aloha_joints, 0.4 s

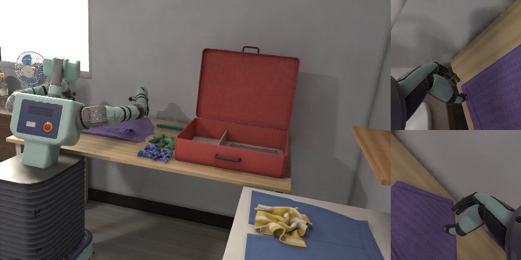R joints 94 43 -44 50 76 -81 47, 799 -234 47, 0 0 -100, 100 -1 0, 36, tips 13 15 104, 18 64 105, 3 64 106. L joints 84 61 -45 81 80 -90 73, 724 285 47, 0 0 -100, -99 -17 0, 31, tips 13 -17 105, 18 -61 105, 4 -60 106. Torso joints 88. Base. Camera -1454 -1120 748, 93 21 -31, 25 -97 8
[1.464, 1.059, -0.789, 1.412, 1.400, -1.577, 1.266, 0.38, 0.013, -0.017, 0.105, 0.018, -0.061, 0.105, 0.004, -0.060, 0.106, 1.644, 0.744, -0.764, 0.868, 1.331, -1.408, 0.816, 0.45, 0.013, 0.015, 0.104, 0.018, 0.064, 0.105, 0.003, 0.064, 0.106, 0.088, 0.000, 0.000, 0.000]

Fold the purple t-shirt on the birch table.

[1.424, 1.055, -0.795, 1.425, 1.360, -1.536, 1.268, 0.38, 0.013, -0.017, 0.105, 0.018, -0.061, 0.105, 0.004, -0.060, 0.106, 1.617, 0.729, -0.769, 0.849, 1.303, -1.358, 0.795, 0.45, 0.013, 0.015, 0.104, 0.018, 0.064, 0.105, 0.003, 0.064, 0.105, 0.088, 0.000, 0.000, 0.000]
